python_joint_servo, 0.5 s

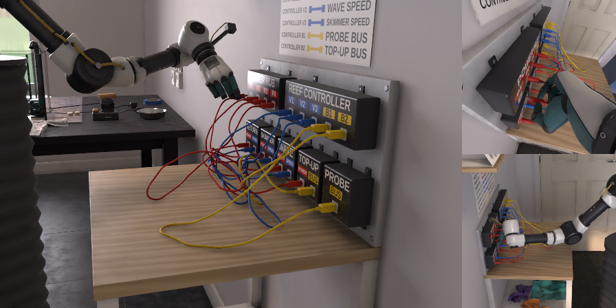R joints 30 23 71 -27 -100 124, 486 -550 185, 36 -31 -88, -66 -75 0, 1, tips 18 34 106, 19 56 108, 6 45 62, -10 43 56, -22 41 51. Torso joints 454. Base. Camera -513 -1307 373, 76 59 -26, 62 -79 1
arm.servo_j([0.532, 0.394, 1.242, -0.466, -1.741, 2.163])
arm.gripper.move(0.001)
arm.move_thumb(0.018, 0.034, 0.106)
arm.move_index(0.019, 0.056, 0.108)
arm.move_middle(0.006, 0.045, 0.062)
arm.move_ring(-0.010, 0.043, 0.056)
arm.move_little(-0.022, 0.041, 0.051)
torso.move(0.454)
base.move(0.000, 0.000, 0.000)

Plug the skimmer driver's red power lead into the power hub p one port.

arm.servo_j([0.564, 0.391, 1.184, -0.471, -1.706, 2.159])
arm.move_thumb(0.019, 0.042, 0.103)
arm.move_index(0.020, 0.050, 0.104)
arm.move_ring(-0.011, 0.043, 0.056)
arm.move_little(-0.021, 0.041, 0.052)
